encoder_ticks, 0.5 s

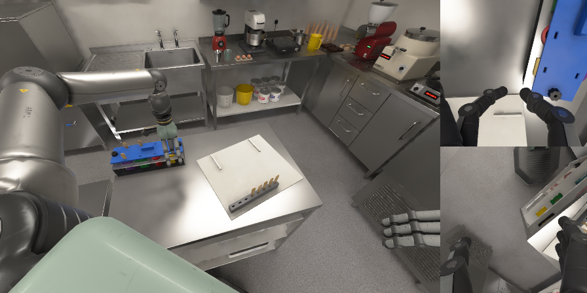R joints -17 129 29 136 -66 30 68, 378 -304 367, 0 0 -100, 0 100 0, 126, tips 0 -75 145, 23 74 147, 0 74 147, -23 74 147. L joints 99 62 -115 86 -76 9 -23, 509 453 167, -7 -5 -100, 72 69 -8, 18, tips 0 19 145, 23 -102 129, 0 -17 147, -23 -102 129. Torso joints 925. Base. Head 25 47. Camera 127 35 751, 61 29 -74, 43 -90 0
1855,3517,2379,3591,1301,2388,2823,126,0,-75,145,23,74,147,0,74,147,-23,74,147,3173,2750,739,3022,1188,2156,1786,18,0,19,145,23,-102,129,0,-17,147,-23,-102,129,925,0,0,2048,2337,2585

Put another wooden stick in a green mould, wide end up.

1859,3517,2380,3590,1299,2392,2822,126,0,-75,145,23,74,147,0,74,147,-23,74,147,3180,2624,742,3178,1232,2135,2108,18,0,19,145,23,-102,130,0,-17,147,-23,-103,129,922,0,0,2048,2336,2585
